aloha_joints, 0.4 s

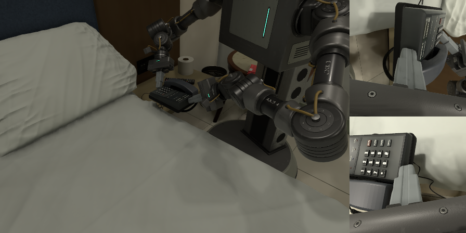R joints 24 48 -30 133 -62 -27 -77, 438 -165 271, 43 64 -64, 58 -74 -34, 0. L joints 65 40 -98 137 -20 -41 -23, 384 20 286, 33 -75 -58, 5 -59 80, 0. Torso joints 504. Camera 807 685 797, -37 -71 -60, -88 47 -1
[1.130, 0.694, -1.705, 2.389, -0.344, -0.722, -0.407, 0.00, 0.414, 0.834, -0.526, 2.327, -1.077, -0.470, -1.341, 0.00, 0.504]

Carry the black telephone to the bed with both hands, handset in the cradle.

[1.159, 0.963, -1.683, 2.306, -0.303, -0.390, -0.509, 0.00, 0.605, 0.528, -0.686, 2.146, -1.152, -0.604, -1.326, 0.00, 0.504]
